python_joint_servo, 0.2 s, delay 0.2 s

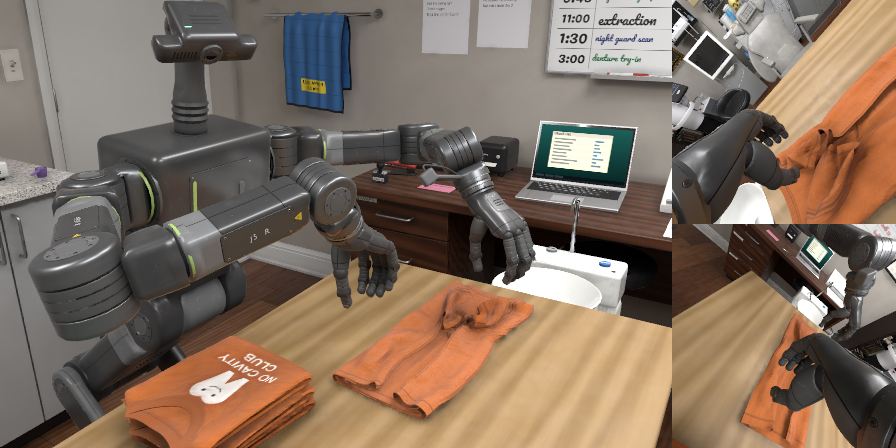R joints 98 39 -79 108 108 -66 -22, 417 -39 121, 0 0 -100, 0 100 0, 34, tips 15 22 124, 21 71 125, 4 72 125, -13 72 122, -27 74 109. L joints 93 53 -78 107 68 -71 40, 545 207 97, 0 0 -100, -97 26 0, 48, tips 15 -15 125, 21 -79 125, 4 -79 125, -12 -80 122, -27 -82 109. Torso joints 223. Base. Camera 882 -752 543, -54 77 -34, 82 57 -2
right.servo_j([1.705, 0.683, -1.383, 1.886, 1.888, -1.155, -0.388])
right.gripper.move(0.034)
right.move_thumb(0.015, 0.022, 0.124)
right.move_index(0.021, 0.071, 0.125)
right.move_middle(0.004, 0.072, 0.125)
right.move_ring(-0.013, 0.072, 0.122)
right.move_little(-0.027, 0.074, 0.109)
left.servo_j([1.629, 0.932, -1.362, 1.860, 1.186, -1.236, 0.704])
left.gripper.move(0.048)
left.move_thumb(0.015, -0.015, 0.125)
left.move_index(0.021, -0.079, 0.125)
left.move_middle(0.004, -0.079, 0.125)
left.move_ring(-0.012, -0.080, 0.122)
left.move_little(-0.027, -0.082, 0.109)
torso.move(0.223)
base.move(0.000, 0.000, 0.000)

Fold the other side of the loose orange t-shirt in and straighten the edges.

right.move_thumb(0.015, 0.023, 0.125)
right.move_index(0.021, 0.072, 0.125)
right.move_ring(-0.012, 0.071, 0.122)
left.servo_j([1.618, 0.949, -1.353, 1.865, 1.205, -1.198, 0.643])
left.gripper.move(0.040)
left.move_thumb(0.015, -0.021, 0.124)
left.move_index(0.021, -0.074, 0.125)
left.move_middle(0.004, -0.075, 0.125)
left.move_ring(-0.012, -0.075, 0.122)
left.move_little(-0.028, -0.077, 0.109)
